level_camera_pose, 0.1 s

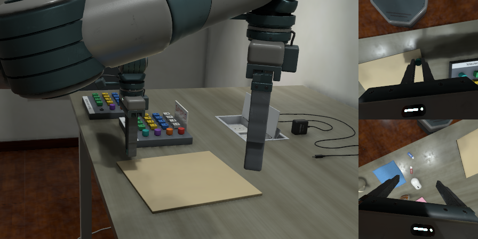R 134 252 671, 0 100 0, 21 0 98, 128. L -112 490 1211, 0 100 1, -30 0 95, 21. Base. Camera 534, 2 31 95, 100 -5 0
R533563418500600500521500598128 L472622553500600501470500595021 B500500500

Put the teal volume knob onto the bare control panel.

L468615565500600501470500595000
